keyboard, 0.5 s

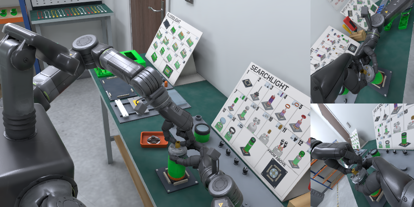R 71 620 709, -81 25 53, 55 0 83, 50, tips 16 15 124, 25 81 125, 7 80 125, -10 43 56, -22 41 51. L 70 596 718, 1 100 0, -94 1 33, 3, tips 17 -34 106, 19 -59 108, 7 -45 63, -11 -43 56, -22 -42 51. Base. Camera 1533, 0 53 85, 100 0 0

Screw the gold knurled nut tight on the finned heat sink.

R> d1 r6 thumb 1 -51 20 index 3 28 6 middle 1 24 7 L> r1 thumb -1 7 3 index 0 -8 4
